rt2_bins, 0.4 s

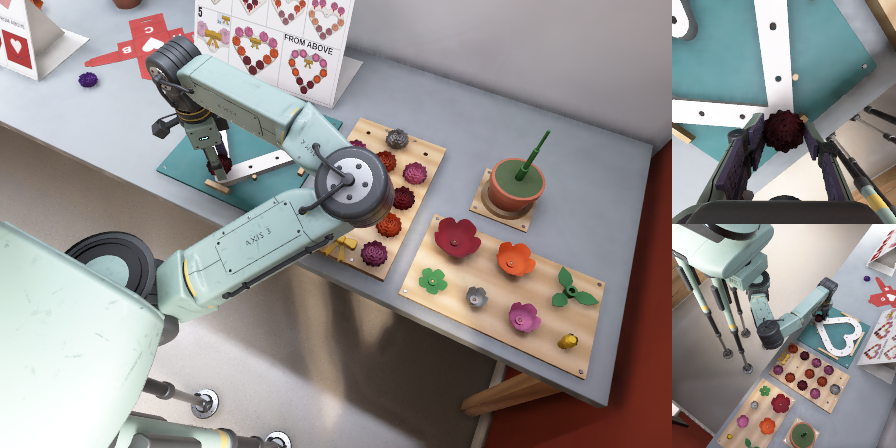R 552 122 896, 0 -1 -100, -71 -71 1, 49. Base. Camera 193 -352 1590, 43 23 -87, 46 -89 -1

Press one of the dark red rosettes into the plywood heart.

0 128 130 123 128 128 128 163 128 128 128
